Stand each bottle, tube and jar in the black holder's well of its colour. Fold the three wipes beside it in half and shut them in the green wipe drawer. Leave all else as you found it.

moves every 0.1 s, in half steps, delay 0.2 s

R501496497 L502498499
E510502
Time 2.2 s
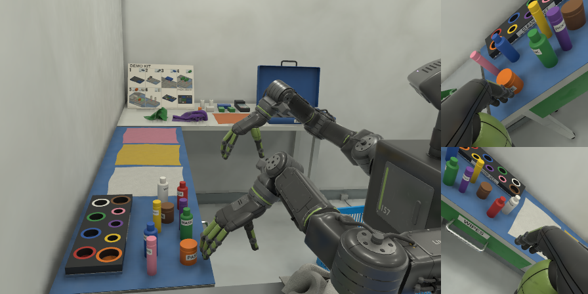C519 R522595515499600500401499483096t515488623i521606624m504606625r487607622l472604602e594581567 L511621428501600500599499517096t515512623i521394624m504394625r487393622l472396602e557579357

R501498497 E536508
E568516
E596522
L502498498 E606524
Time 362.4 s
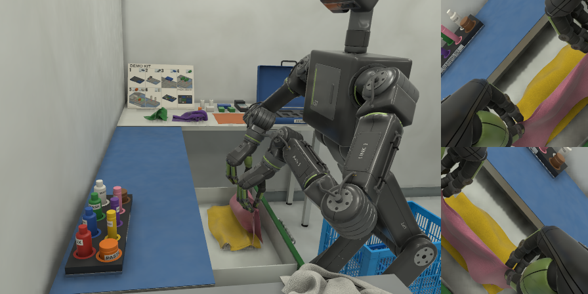C519 R523623526513599506409514460000t516543622i521557625m504557624r487553621l472555609e541587609 L530624486514599499599486493000t515458623i520444625m504444624r487449622l472447610e569586412

hold
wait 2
R502500501
hold
hold
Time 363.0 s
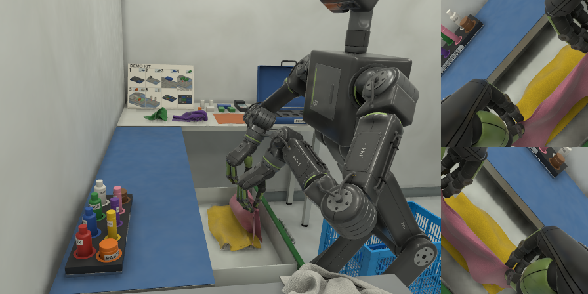C519 R523622526513599506409514460000t516543622i521557625m504557624r487553621l472555609e541587609 L530624487514599499599486493000t515458623i520444625m504444624r487449622l472447610e569586412

hold
R496502501499500502500 L496502499501502502500
R492506500499498504500 L490506497501504504500
R488508499498496506500 L486510496500504506500
R486508496497494505500e497492510 L486510496500504506500
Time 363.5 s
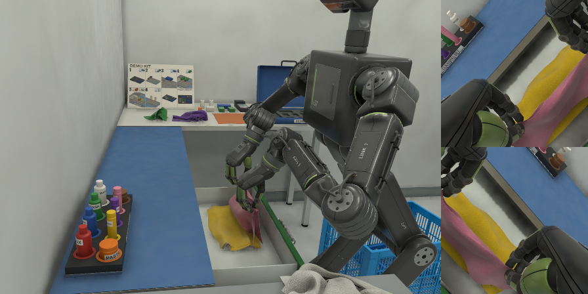C519 R522623526512599506409513460000t516543622i521557625m504557624r487553621l472555609e541587609 L529624486513599499599487492000t515458623i520444625m504444624r487449622l472447610e569586412

R486510498497496505500e497492510 L485512496500504506500
R486512498498496506500 L483512495500504506500
R484512498498496506500 L484512498501504504500
R484512498 L484512498
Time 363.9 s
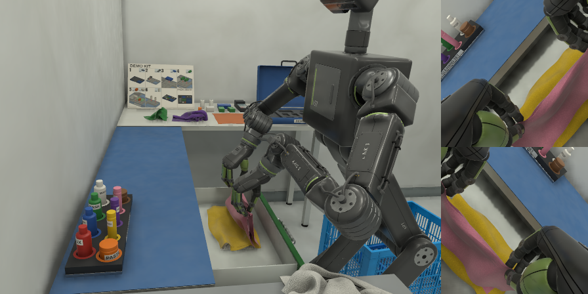C519 R518626526508600504410509457000t516543622i521557625m504557624r487553621l472555609e541586611 L525627486508600499599491489000t515458623i520444625m504444624r487449622l472447610e571585410

R484514498 L484514498e494494498
R485514496 L482514497499500502500
R485512496 L482514497
R486512498 L485514496
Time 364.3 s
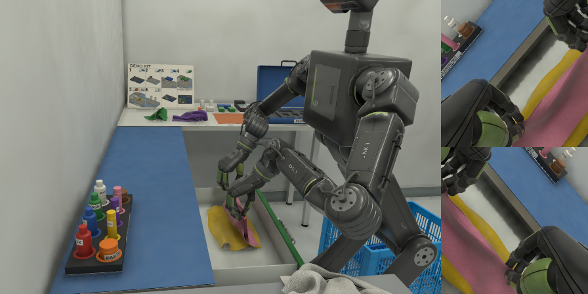C519 R515629525506600504411507455000t516543622i521557625m504557624r487553621l472555609e541586611 L521630485507600499599493487000t515458623i520444625m504444624r487449622l472447610e570585410

R486512498 L484512498
R486514498 L484514498
R485514496 L484514498
R484514498 L485514496
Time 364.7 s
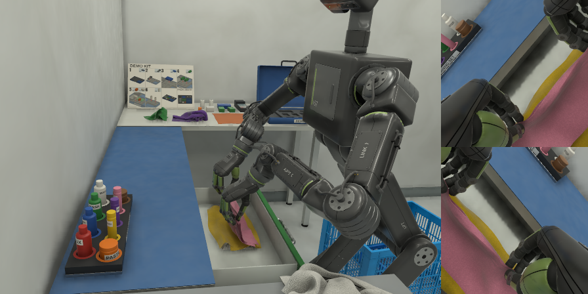C519 R511632524506600504411507455000t516543622i521557625m504557624r487553621l472555609e541586610 L517634484507600499599493487000t515458623i520444625m504444624r487449622l472447610e570585410

R486512496497500503500 L485514496501500502500
R488512497497500505500 L486514496500500506500
R490514499496500507500 L488514497500500508500
R490514499496500509500 L490514497501500511500
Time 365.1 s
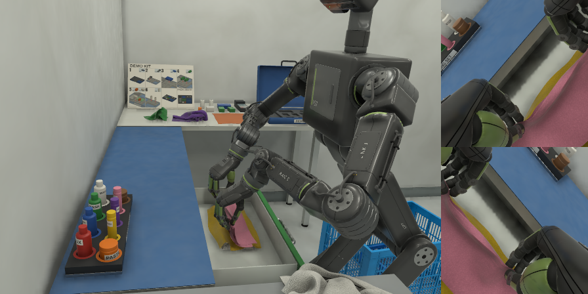C519 R507635523505600503411506455000t516543622i521557625m504557624r487553621l472555609e541587610 L514637484506600500599494487000t515458623i520444625m504444624r487449622l472447610e569585411

R492512500495500511500 L492512498501500511500
R494510500495500511500 L492510498501500511500
R494510498496500509500 L492508498501500511500
R496508499496500507500 L494508498501500511500
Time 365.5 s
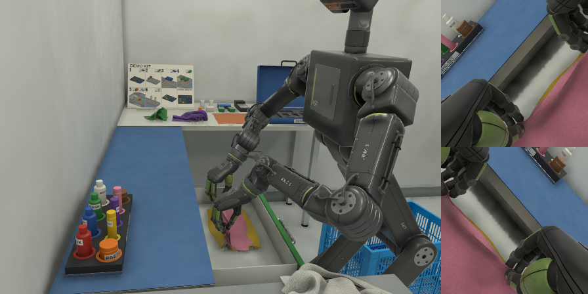C519 R505639523498600499411498455000t516543622i521557625m504557624r487553621l472555609e543588610 L511640483498600500599502487000t515458623i520444625m504444624r487449622l472447610e571586411

R498502499497500505500 L498504499
hold
hold
hold
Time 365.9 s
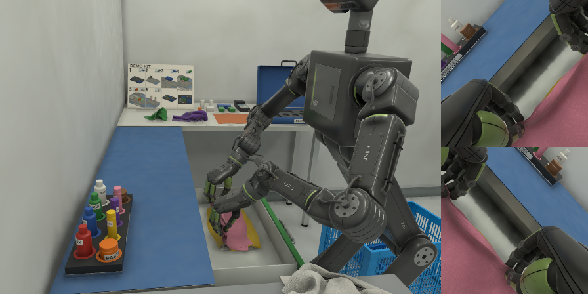C519 R504640523494600497411493455000t516543622i521557625m504557624r487553621l472555609e545589611 L509642483493600501599507487000t515458623i520444625m504444624r487449622l472447610e574588411

R500502500 L498500499
R498504499499500502500 L496504499501500502500
R498504499499500504500 L494504498501500504500
R498504499499500504500 L494504498499500504500
R496504499499500504500 L496504499501500504500
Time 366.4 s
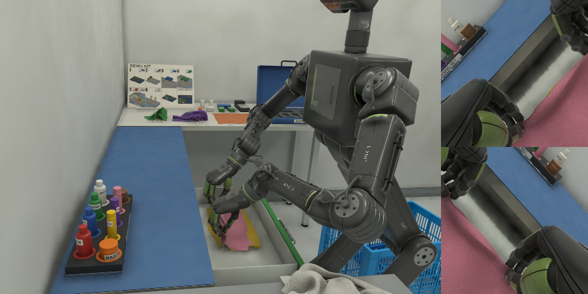C519 R503641523493600496411492455000t516543622i521557625m504557624r487553621l472555609e545589611 L509643483492600501599508487000t515458623i520444625m504444624r487449622l472447610e574588411

R496504499499500504500 L496504499501500504500
R496504499497500503500 L494504498
R498504499497500503500 L496502501501500502500
R498502501 L498500499
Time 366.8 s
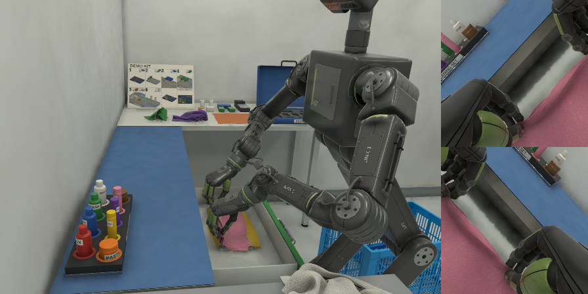C519 R502642523490599496411489455000t516543622i521557625m504557624r487553621l472555609e546589611 L507644482489599501599511487000t515458623i520444625m504444624r487449622l472447610e575588411

L501500498499500502500
R502498501
hold
hold
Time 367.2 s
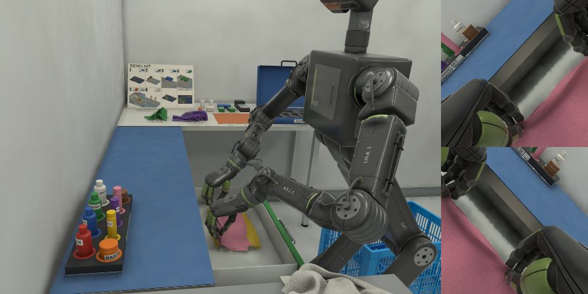C519 R501643523489599495411488455000t516543622i521557625m504557624r487553621l472555609e547590611 L506645482488599502598512487000t515458623i520444625m504444624r487449622l472447610e575589412

Lm500501500
Rt500499500i500498500m500500501r500502500l500502500 Lt500498499i500503499m501500500r500498500l500498500
Rt499493501i500502500m500503501r500506500l500506500 Lt500505500i501498499m500496500r500493500l500495500
Rt499489502i500506501m500506501r500508500l500508500 Lt500510501i501494500m500493501r501493499l500491500
Rt499490502i500507501r500508500l500507500 Lt500511501i500493500r501493499l499491500
Rl500506500 Lr500493500l501494500
Ll501496500
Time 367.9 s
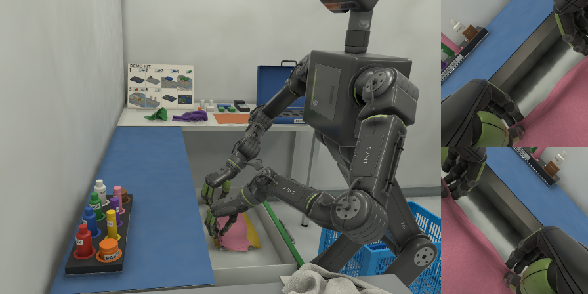C519 R501643523489599495411488455007t515537623i521559625m504560625r487558621l472560609e547590611 L506645482488599502598512487006t515462623i521442625m504440625r487443622l472442610e575589412

Lt500501500
Rt500499500
hold
hold
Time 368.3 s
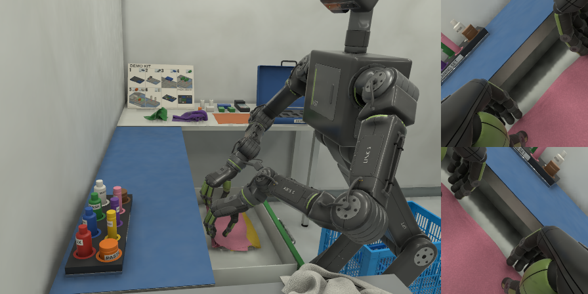C519 R501643523489599495411488455017t515531624i521563626m504563625r487563621l472566609e547590611 L506645482488599502598512487018t515470624i521437625m504437626r487437621l473435610e575589412

R498496499498500506500 L500496500500500506500
R496494499494500515500 L498494499502500515500
R494494500492500516500 L494492498503500519500
R492492500492500516500 L492492498501500519500e514502495
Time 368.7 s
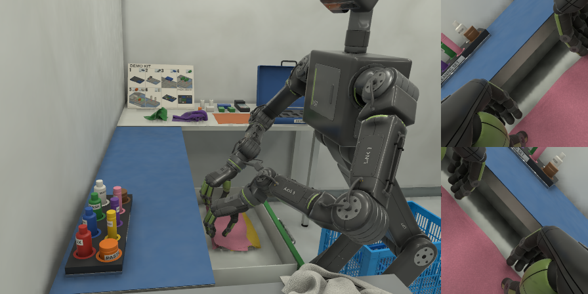C519 R501643522486599493412485456018t515531624i521563626m504563625r487563621l472566609e547590611 L506644482484599502598516487018t515470624i521437625m504437626r487437621l473435610e575589412

R492490500495500513500 L496490499501500513500
R496486499496500507500 L499486498502500507500
R500484500e495494505 L502484499501500504500
R502482501e491492504 L504482501
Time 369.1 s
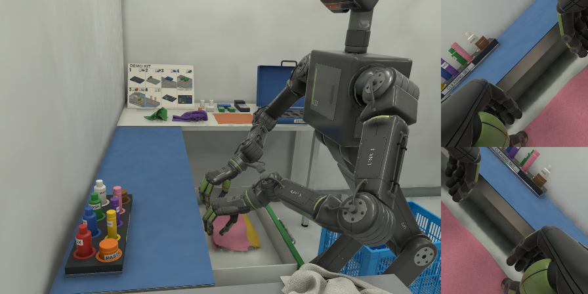C519 R499641522476596488414473457018t515531624i521563626m504563625r487563621l472566609e551591613 L504642482474596504596527488018t515470624i521437625m504437626r487437621l473435610e578590411

R502482501 L506482502
R502482501 L504484501
R502488501 L504488501
hold
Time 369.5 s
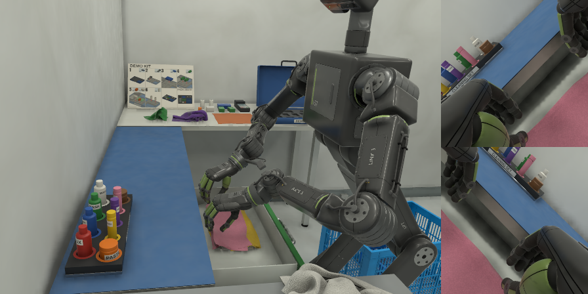C519 R499637522476596488414473457018t515531624i521563626m504563625r487563621l472566609e550590614 L505639482472596503595528488018t515470624i521437625m504437626r487437621l473435610e579589410

hold
hold
R507486506t500493500i500507500m500507500r500507500l500507500 L509488496t500506500i500493500m500493499r500493500l500493500
R512472511 L517474492
R516464519 L523464490m500494500
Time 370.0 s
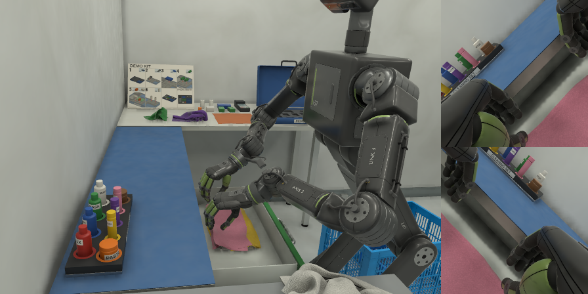C519 R499637522476596488414473457018t515531624i521563626m504563625r487563621l472566609e549589614 L505638482472596504595528488018t515470624i521437625m504437626r487437621l473435610e579589410

R517460521 L526462486
R518458525500504500500 L527458482500496500500t500501500
R517456529500510500500 L526458478500492500500
R515458531500512500500 L527460476500488500500e509484482
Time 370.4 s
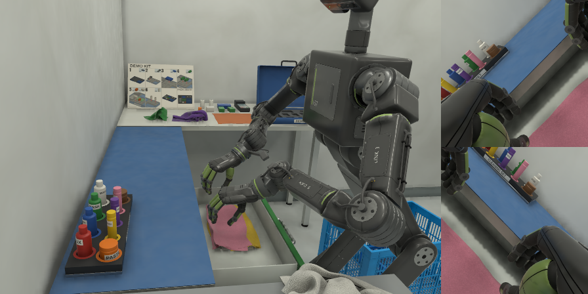C519 R501630526476596488414473457031t515524624i521570626m504570625r487570621l472573609e550586618 L509632480472596504595528488030t515476624i521430625m504430625r487430622l473428610e581586406

R513462530500512500500 L525462475500488500500
R513466530500512500500e504482517 L521464476500488500500
R512470526500510500500e502482515 L520470480500488500500
R510472523502508501500e503486513 L517472482500490500500
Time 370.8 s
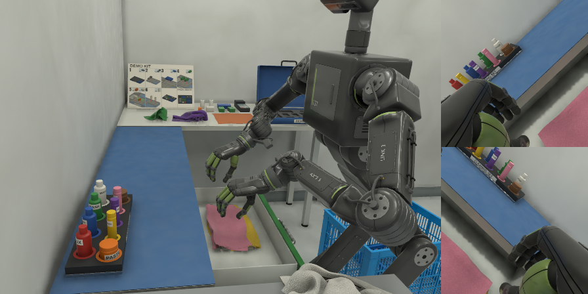C519 R504621532475596490411473464031t515524624i521570626m504570625r487570621l472573609e552583623 L514623475472596502596528495031t515476624i521430625m504430625r487430622l473428610e584583402

R510476519500508500500e504490509 L514476485500492500500
R505486512 L509486490
hold
hold
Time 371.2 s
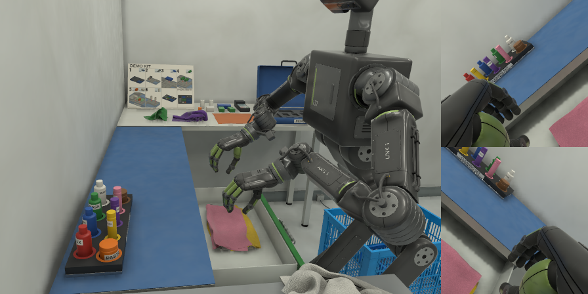C519 R507615538474596491409472470031t515524624i521570626m504570625r487570621l472573609e553579626 L518617471472596500596528502031t515476624i521430625m504430625r487430622l473428610e586581400

hold
hold
B500499500
B501493500
B501482500
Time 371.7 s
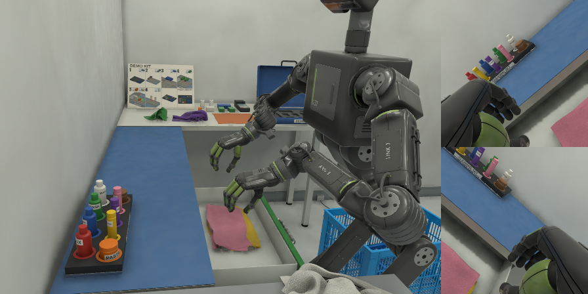C519 R507615538474596491408473471031t515524624i521570626m504570625r487570621l472573609e553579626 L518617470472596499596528503031t515476624i521430625m504430625r487430622l473428610e586580400

B502470500
B503459500
R499500510 B504450500
R498498506500500500500 B504444500
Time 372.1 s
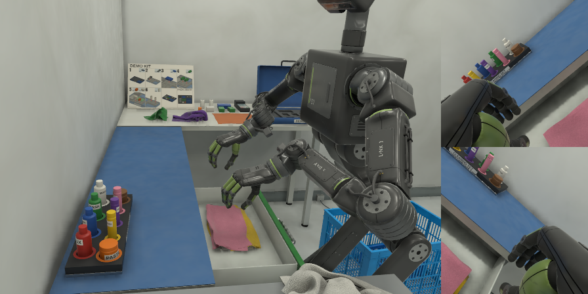C519 R505615546474596492409472471031t515524624i521570626m504570625r487570621l472573609e551579633 L516617478472596500596528503031t515476624i521430625m504430625r487430622l473428610e584581407

R500498500 B504441500
B504442501
B503446501
B503453500
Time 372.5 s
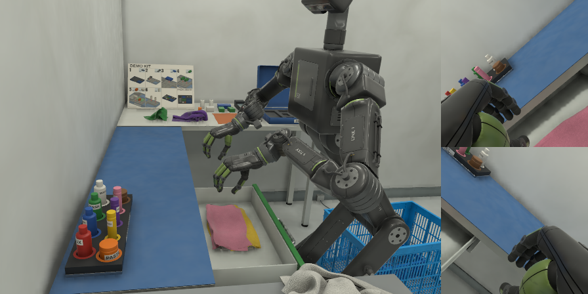C519 R498615571474596492408473471031t515524624i521570626m504570625r487570621l472573609e545579656 L510617503472596499596528503031t515476624i521430625m504430625r487430622l473428610e578581429

B503462500
B502472500
B501484500
hold
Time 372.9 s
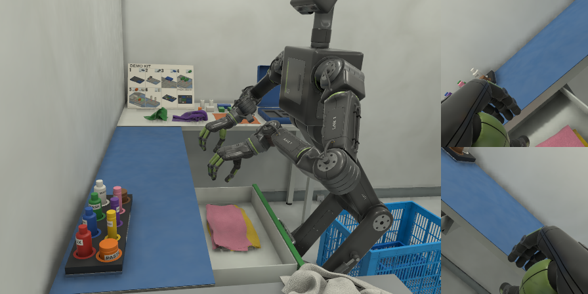C519 R494615590474596491408472471031t515524624i521570626m504570625r487570621l472573609e540579676 L506617522472596499596528503031t515476624i521430625m504430625r487430622l473428610e574580449

hold
hold
R501498502 L501498502
hold
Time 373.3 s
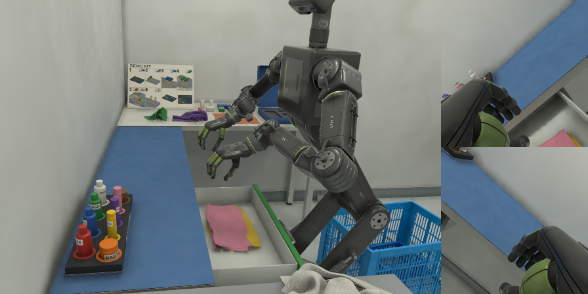C519 R493615591474596492409473470031t515524624i521570626m504570625r487570621l472573609e539580679 L505617523472596499596528503031t515476624i521430625m504430625r487430622l473428610e573580453

hold
hold
hold
hold
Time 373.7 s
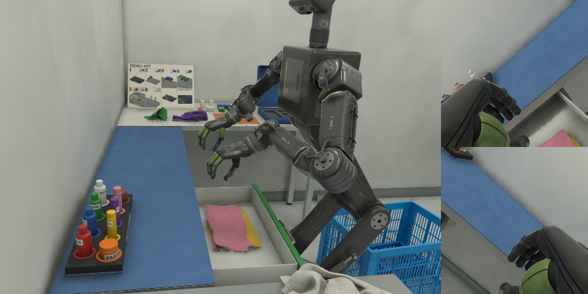C519 R493615592474596492408473470031t515524624i521570626m504570625r487570621l472573609e539579680 L505617524472596499596528503031t515476624i521430625m504430625r487430622l473428610e573581453

L517502490499498502500
L536506480499496504500
L548510473499494504500
L554512468501494504500
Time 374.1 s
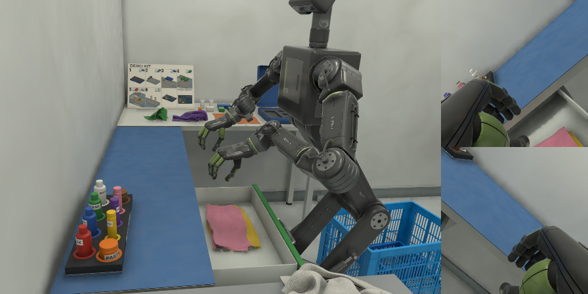C519 R493615592474596492408473470031t515524624i521570626m504570625r487570621l472573609e539579680 L507618523471596499596529504031t515476624i521430625m504430625r487430622l473428610e574580453

L556512467501494504500
L554514468499494504500
L551516470499492504500
L537512477499494504500
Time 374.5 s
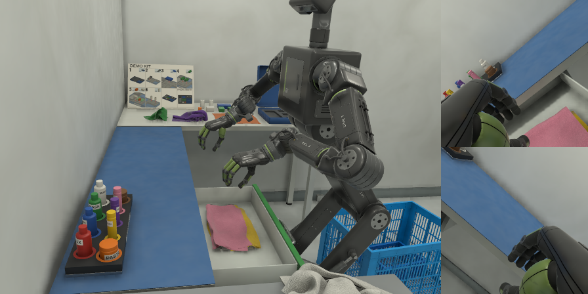C519 R493615592474596492409472470031t515524624i521570626m504570625r487570621l472573609e539579680 L519620516468595497594532508031t515476624i521430625m504430625r487430622l473428610e585576448

hold
L502500499
hold
hold
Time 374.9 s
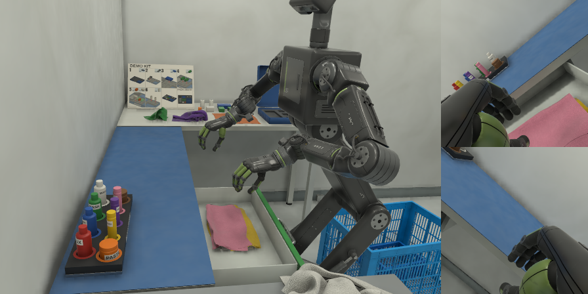C519 R494615592474596492409472470031t515524624i521570626m504570625r487570621l472573609e539579680 L525622512466594496593534511031t515476624i521430625m504430625r487430622l473428610e592572446

hold
L513506489500498508500
L529512476498496516500
L539516469497494520500
L543516470497494520500
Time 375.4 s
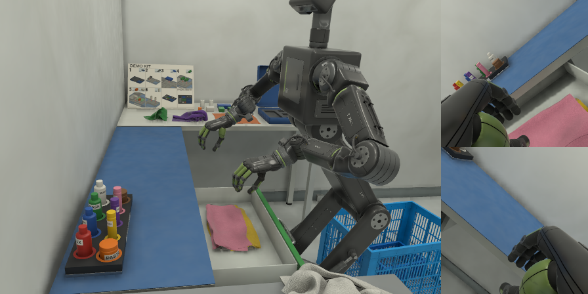C519 R493615592474596492408473470031t515524624i521570626m504570625r487570621l472573609e539579680 L525623511464593496593536511031t515476624i521430625m504430625r487430622l473428610e594571445

L548514475498496516500
L551510480499498512500
L552508489
L553506495e511488497
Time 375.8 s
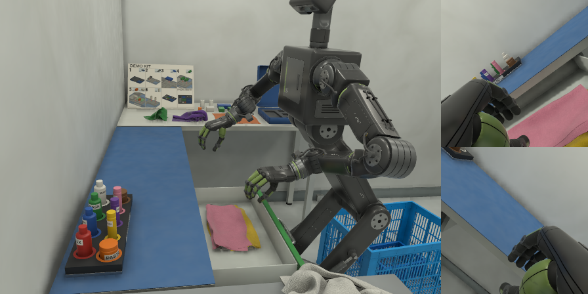C519 R494615592474596492409472470031t515524624i521570626m504570625r487570621l472573609e539579680 L534626505452587492586549514031t515476624i521430625m504430625r487430622l473428610e601567444

L554504500
L554504498
L554504498
L552506497501500498500
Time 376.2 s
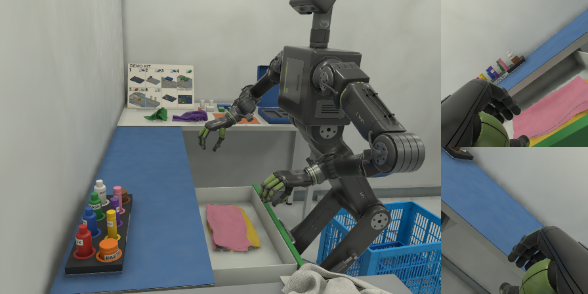C519 R494615592474596492409472470031t515524624i521570626m504570625r487570621l472573609e539579680 L546627503449586492585551514031t515476624i521430625m504430625r487430622l473428610e604564443

L550510497501500496500
L548518498500500494500
L533532500500498492500
L518546501503500490500
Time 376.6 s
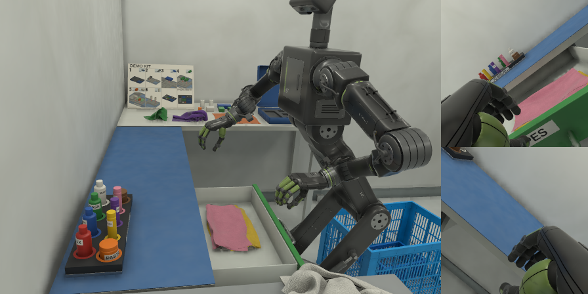C519 R494615592474596492409472470031t515524624i521570626m504570625r487570621l472573609e539579680 L558629502451587492585550514031t515476624i521430625m504430625r487430622l473428610e608562443

L504552499503500488500
L498552499501500488500
L492548500500500492500
L486544498
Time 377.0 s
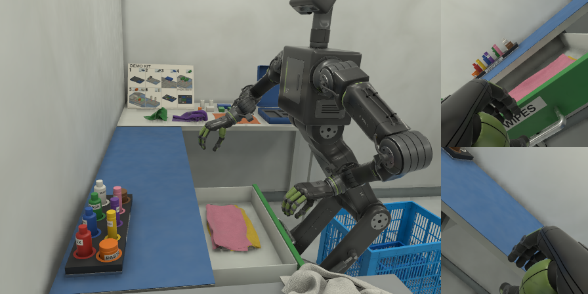C519 R494615592474596492409472470031t515524624i521570626m504570625r487570621l472573609e539579680 L563638502456590493588544515031t515476624i521430625m504430625r487430622l473428610e609565445

L484538498
L486532498
L488524499
L492518500e491512504
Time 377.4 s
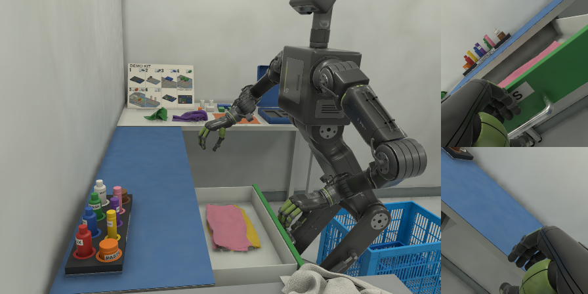C519 R494615592474596492409472470031t515524624i521570626m504570625r487570621l472573609e539579680 L561648502460591493590541515031t515476624i521430625m504430625r487430622l473428610e608570447

L496508499
L496502499
hold
hold
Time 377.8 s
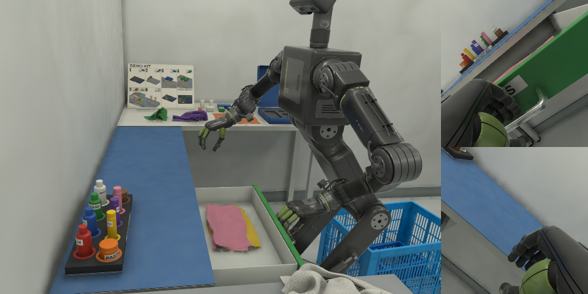C519 R494615592474596492409472470031t515524624i521570626m504570625r487570621l472573609e539579680 L560652502459591493590541515031t515476624i521430625m504431625r487430622l473428610e607572448

Lt500496500i500504500m500505500r500505500l500504500
hold
Lt500496500i500504500m500505500r500505500l500505500
Lt500496500i500504500m500505500r500505500l500505500
Li500504500m500505500r500505500l500505500
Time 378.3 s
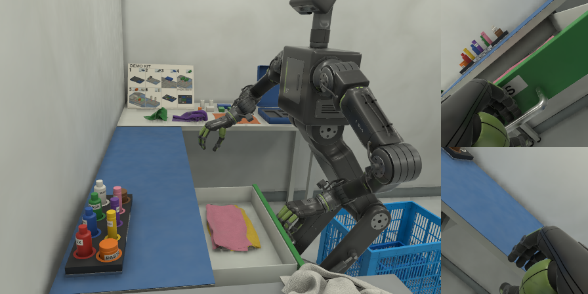C519 R494615592474596492409472470031t515524624i521570626m504570625r487570621l472573609e539579680 L559652502459591493590541515024t515473624i521433625m504435625r487434622l473431610e607572448

Lt500497500i500504500m500505500r500505500l500506500
Lt500497500i500504500m500505500r500505500l500506500
Lt500496500i500504500m500505500r500505500l500506500
Lt500496500i500504500m500505500r500505500l500506500
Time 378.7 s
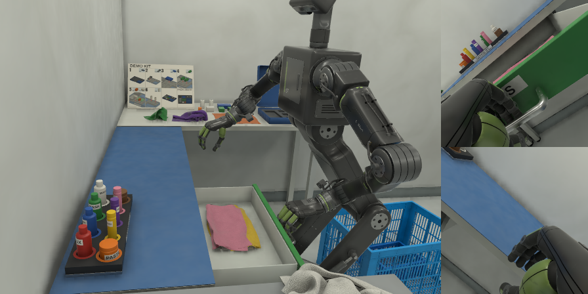C519 R494615592474596492409472470031t515524624i521570626m504570625r487570621l472573609e539579680 L559652502460591493590541515015t515469624i521438625m504441625r487440622l472438610e607572448

Lt500496500i500504500m500505500r500505500l500506499
Lt500496500i500504500m500505500r500500499l500501499
Lt499496500i500505500r500499499
Lt499496500i500505500
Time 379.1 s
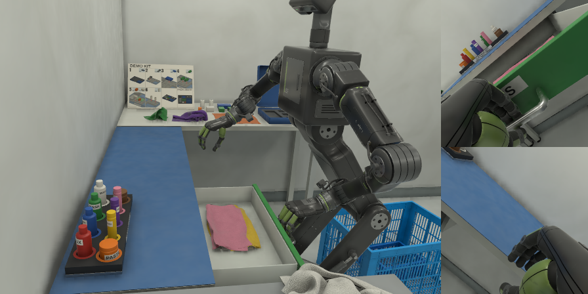C519 R493615592474596492409472470031t515524624i521570626m504570625r487570621l472573609e539579680 L559652502459591493590541515004t516464624i521443625m504447626r487445622l472444610e607572448

Lt500499500
Lt501489496i500506497m500505497r501502499
Lt503478490i499512494m501508496r501503499l500501500
Lt504470485i499516492m501510495r501504499l501502500
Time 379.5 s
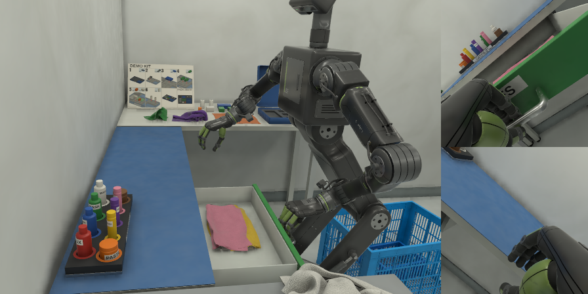C519 R494615592474596492409472470031t515524624i521570626m504570625r487570621l472573609e539579680 L559652502460591493590541515000t515462625i521446626m504448626r487443621l472443609e607572448

hold
Lt503474487l501504499
Lr500503499
hold
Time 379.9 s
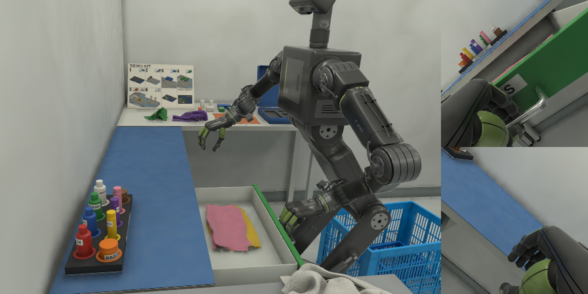C519 R493615592474596492409472470031t515524624i521570626m504570625r487570621l472573609e539579680 L559653501460591493590541515000t516458623i523448625m505451625r488445621l473443609e607572448

Lm500507496r500503499
L496496501
L489496501
L480496499
L472496497
L462494494r500501500
L452490494t503472486i497510495l500501500
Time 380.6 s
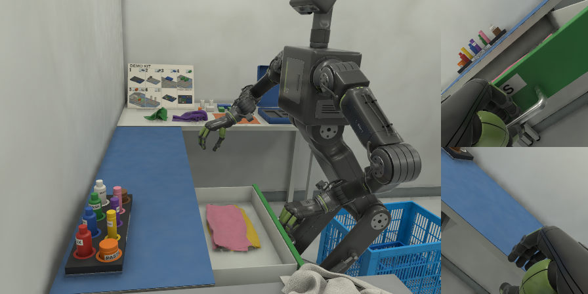C519 R494615592474596492409472470031t515524624i521570626m504570625r487570621l472573609e539579680 L558654501461592493590540515000t516459623i523450624m504454623r488447620l473444609e606572448

L442488491r500501500
L438488490
L437488490r500501500
L435488489l500501500
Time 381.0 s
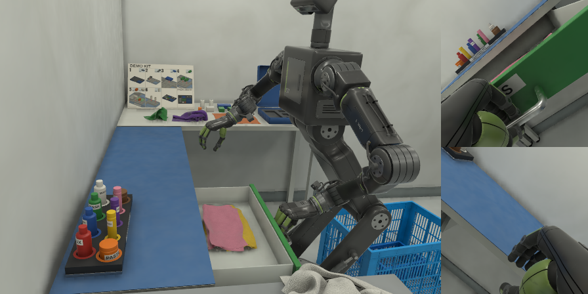C519 R494615592474596492409472470031t515524624i521570626m504570625r487570621l472573609e539579680 L553654501461592493591540515000t515460623i521452623m504455623r488448620l473445609e605573448

L431488488r500501500
L431488488
L431488488r500501500
L431488488l500501500
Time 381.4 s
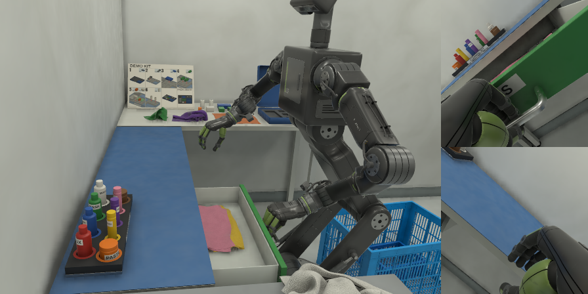C519 R494615592474596492409472470031t515524624i521570626m504570625r487570621l472573609e539579680 L544654499461592494590540515000t515460623i520451623m504455623r488449620l473446609e602573448

L431488488r500501500e472500497
L431488486
L431486486r500501500
L431486486l500501500
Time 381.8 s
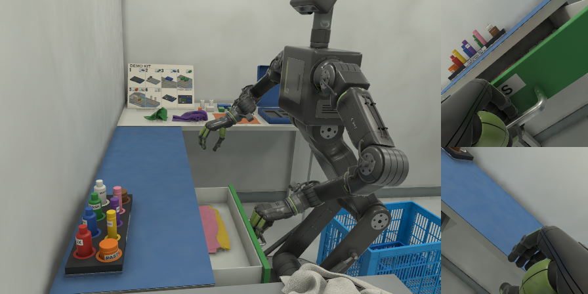C519 R494615592474596492409472470031t515524624i521570626m504570625r487570621l472573609e539579680 L533654497461592494590540515000t515460623i520451623m504455623r488450620l473446609e598574448

L433488487r500501500
L435486487
L439486488r500501500l500502499
L441486487
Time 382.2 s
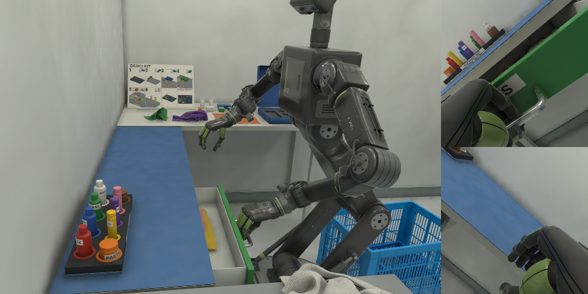C519 R494615592474596492409472470031t515524624i521570626m504570625r487570621l472573609e539579680 L523654496461592494590540515000t515460623i520451623m504455623r488451620l473447609e594575448

L443486487r500501500
L443486487
L447486488r500501499
L451486489
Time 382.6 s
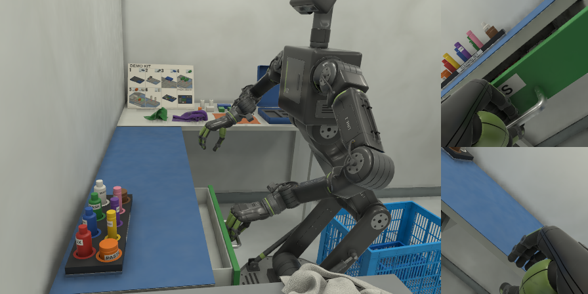C519 R494615592474596492409472470031t515524624i521570626m504570625r487570621l472573609e539579680 L515654494461592494590540515000t515460623i520451623m504455623r488452620l472447609e591576448

L454486488r500501500e477498500
L455486488e478498498
L457486489e482498499
L461486490r500501500
